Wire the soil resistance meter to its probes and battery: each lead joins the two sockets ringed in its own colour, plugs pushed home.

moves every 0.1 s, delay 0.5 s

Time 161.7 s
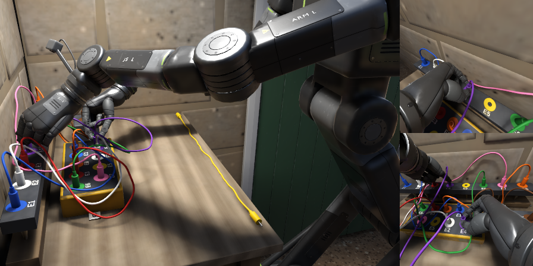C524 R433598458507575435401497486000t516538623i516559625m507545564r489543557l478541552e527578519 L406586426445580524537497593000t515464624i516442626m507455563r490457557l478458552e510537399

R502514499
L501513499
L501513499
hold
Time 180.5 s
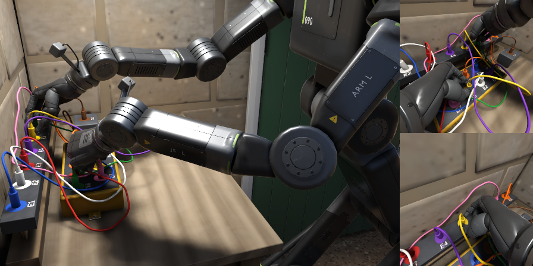C524 R401587445469581450415500552008t515530624i515564625m506543572r490540567l479539560e501558501 L441599432501579561600501497000t518463624i516442626m506455563r490457555l478458550e538568376

R496501499m500501501r501501499
hold
Rr500500499
Rr500500499
hold
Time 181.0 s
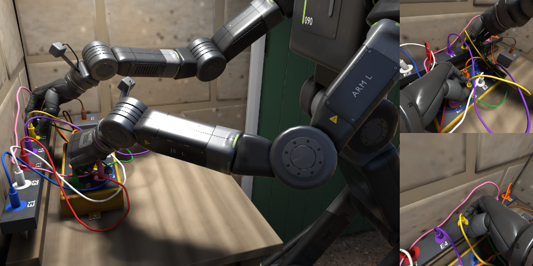C524 R401587445469581450415500553008t515530624i515564625m506543574r490540568l479539560e501558501 L441599432501579562600501497000t518463624i516442626m506455563r490457555l478458550e538568376

L504520498i509544472r500500501l500500501
Rm499500500r499500499 L502512498t501467483i507537479m500500502r500501502l501500501
L498503498t499487495i503516493m500501507r500502506l501502505
Rm499500499 L498501498t497504500i499498499m500501506r500501506l501502508
L498501498t497506500i498495499m500501509r500502509l500502506
R500500500 L500498498t497505500i498493499m500500507r500501508l500501504
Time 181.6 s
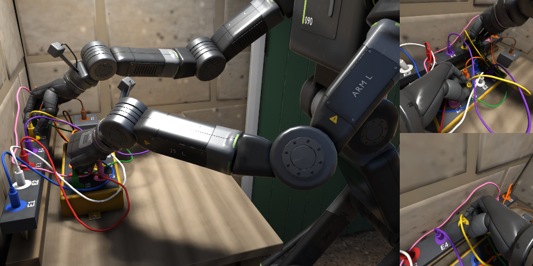C524 R400587444469581450415500553008t515530624i515564625m506544575r491541567l479539560e501557501 L441599432501579562600501497000t518463624i516442626m506455563r490457555l478458550e538568376

L500494498500500500500t498504500i499495500m500500507r500501507l500500504
L500491499500500501500t499501500i500498500m500499505r500500505l500500504
Rm501500501 L500489499500500502500r500500504l500500504
L500490499t501499500i500501500
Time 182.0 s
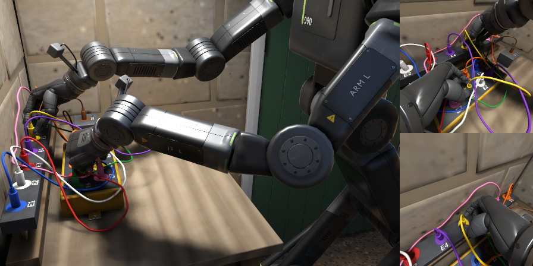C524 R400587444469581450415500553008t515530624i516563625m506544574r490540566l479539560e501557501 L440599432503579561600499497002t517466624i517442626m506456568r490458559l479460554e537568376

Rr501499500 Ll500499502
L499495500
Lm499500499r499500500
Rr500501500
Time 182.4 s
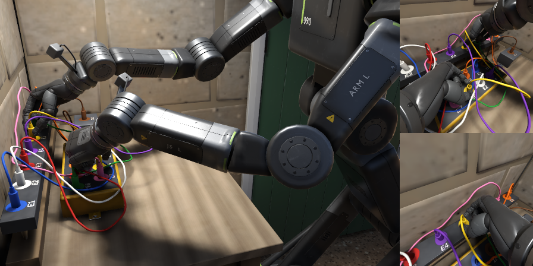C524 R400588444469581450415500553008t515530624i516563625m506544574r490540566l479539560e501557501 L440598431503580560600499497010t514471624i515436625m506456576r490460567l479461560e537568375

L500498500499500500500m500501498r499500499l500500499
hold
L500497501t500496500i500504500r500499498l500500498
Rm499500500 L501496502m500500499
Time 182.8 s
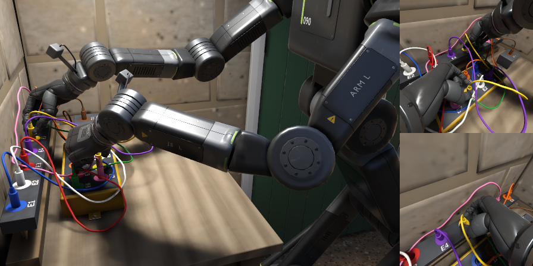C524 R400587444469581450415500552008t515530624i516563625m507543574r490540566l479539560e501557501 L440596431502579561600500497009t515470624i515437625m506456577r490460569l479461562e538568375

L501495503i500504500
Lt500496500i501504500
Li501504500
Lt500496500i501504500
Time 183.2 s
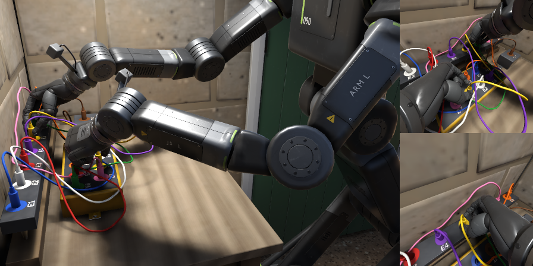C524 R400588444469581450415500552008t515530624i516563625m507544574r490540566l479539560e501557501 L440596431502580560600500498008t515470624i515437625m506457575r490461568l479461561e537567375

Rr499500500 L501500501t500501500i500504500
L501502501i500504500
L502504501t500498499i500502499l500500499
L502507500t500492498i501505498m500500498r500500498l500500498
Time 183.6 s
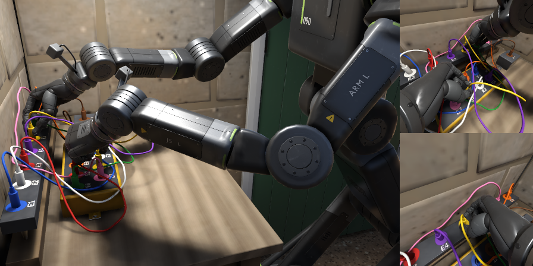C524 R400588444469581450415500553008t515530624i516563625m506543574r490541566l479539560e501557501 L440595432502580560600500498001t515465624i516442625m506456575r490460566l478461560e537567375

Rm501500500 L502508500t500490498i501506498m500500497r500500497l501500497
Rr500500501 L502510500i501506498m500500497r500500497
L502513500m500500497r500500497l501499497
L502516500m500500497r500500497
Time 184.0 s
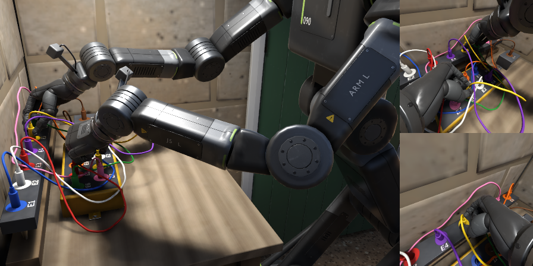C524 R400588444469581450415500553008t515530624i516563625m506543574r490540566l479539560e501557501 L440595432501580560600500498000t515466624i516446626m506456575r490460566l478461560e537567375

L503517500m500500497r500500497l500500498
Rr501500500 Lm500500497r500500497l500500498
Rm499500500 L503516500
Lm500500497r500499498l500499498
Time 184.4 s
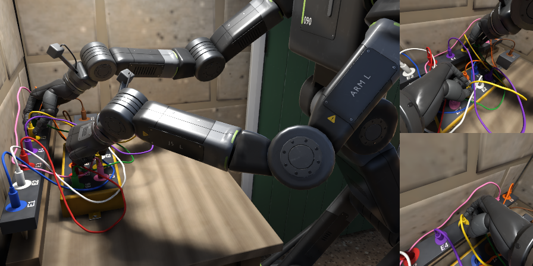C524 R400587444469581450415500553008t515530624i516563625m507543574r490540566l479539560e501557501 L440596432501579561600501498000t517463624i517446625m506456572r490460563l479460557e538568375

hold
Rr499500500
L504516500m500499498r500498499l500500499
Rm500501500
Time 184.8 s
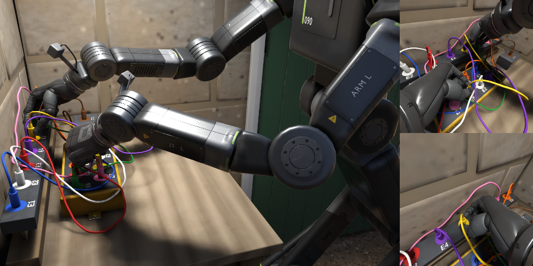C524 R400587444469581450415500552008t515530624i515563625m507543574r490540567l479539560e501557501 L440596432500579561600502498000t519464625i517446625m506456568r490460560l479460554e538568376

L504516499
L504517499
L505517499
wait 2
Rm500499500
Rt500498500i500502500 L504513499
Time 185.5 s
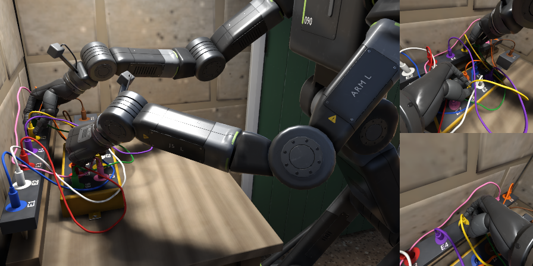C524 R400587444469581450415500552008t515530624i516563625m506544574r490540566l479539560e501557501 L440597432500579561600502498000t519464625i517446625m506455564r490458557l478459552e538568376

R499500500r501500499 L501507499t497495498i500503499m500500502r500500501l501500501
L498500498t497502499i499495500r500503503
L498499498t496507500i498490500m500501505r500502506l501502505
Lt497507500i498488501m500501508r500501505l500501504
Rr499500500 Lt497506500r500500505l500501504
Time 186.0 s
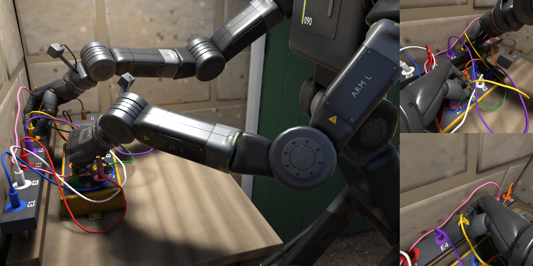C524 R400587444469581450415500552008t515530624i516563625m506544574r490540566l479539560e501557501 L440597432500579561600502498000t519464625i517446625m506455564r490458557l478459552e538568376

R501496501 L500497498t498504500i500496500m500501504r500500504l500501504
R504479508500500501500r499500501 L500484494t499501500i500499500m500500502r499500505l500500504
R507458518499499503500m500501501e498500524 L499468488m500500502r499499504l500500505
R516450532499499508500 L499457479r499499504
